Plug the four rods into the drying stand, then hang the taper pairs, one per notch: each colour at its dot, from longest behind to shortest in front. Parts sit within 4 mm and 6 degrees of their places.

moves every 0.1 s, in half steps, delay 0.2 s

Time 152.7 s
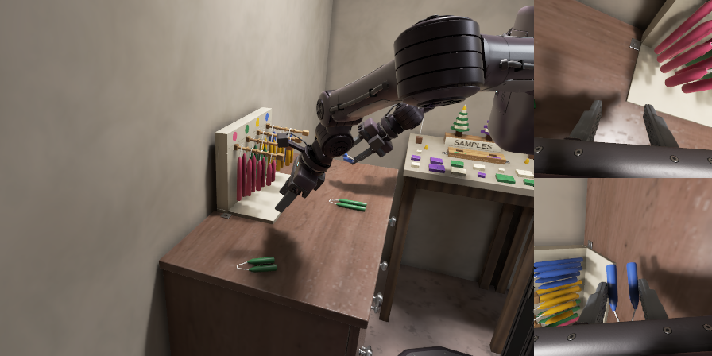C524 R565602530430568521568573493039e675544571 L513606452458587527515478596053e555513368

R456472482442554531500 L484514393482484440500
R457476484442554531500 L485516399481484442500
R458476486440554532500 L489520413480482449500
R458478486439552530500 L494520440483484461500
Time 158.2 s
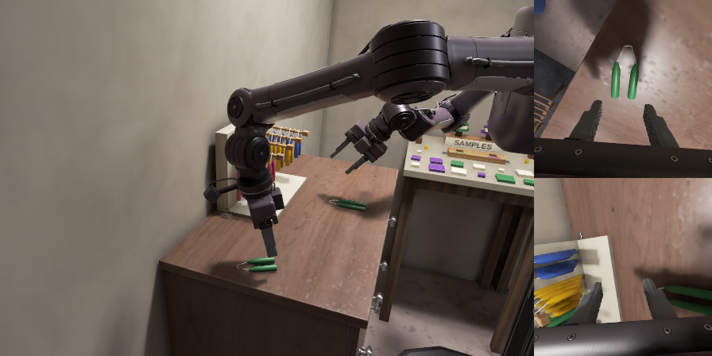C524 R558601507447579530576560475053e651572551 L507613418522597504483500599053e551514380

R516522472519430451500e503548409
R514524473514426454500e499540407
R512524474508424455500e495532404
R512524474503422458500
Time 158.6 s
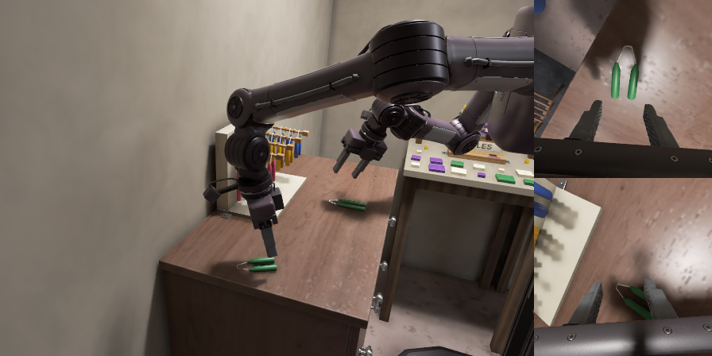C524 R561606501466592522592527528053e654584533 L507613418522597504483500599053e551514380

R509528473496420463500
R509530476492422465500
R507528481489430471500
R507524489490444480500
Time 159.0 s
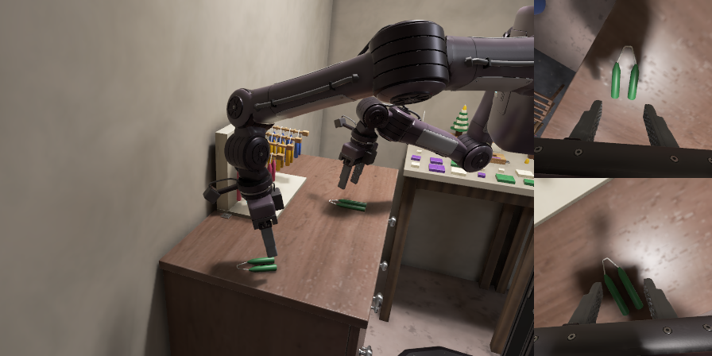C524 R562612495488599508564502577053e653589512 L507613418522597504483500599053e551514380

R506514494494468490500
hold
hold
hold
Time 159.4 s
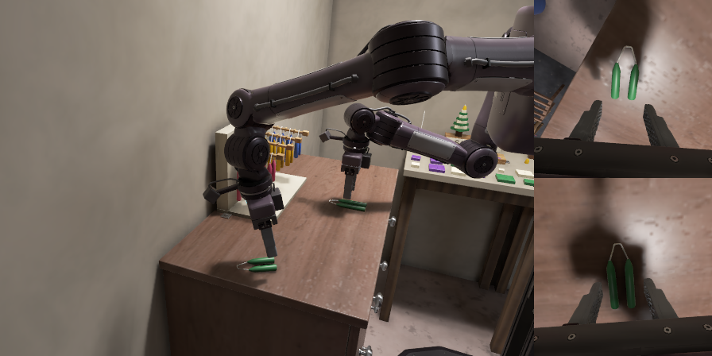C524 R563617493500600500534500594053e650589500 L507613418523597504483500599053e551514380

hold
hold
R502500503
R500500504
hold
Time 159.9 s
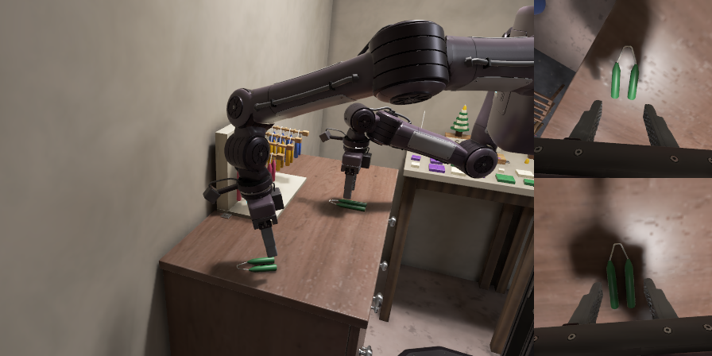C524 R563617493500600500535500594053e650589500 L507613418522597504483500599053e551514380

hold
R503498501
hold
R502506499
R499522494500502500500
R497532495
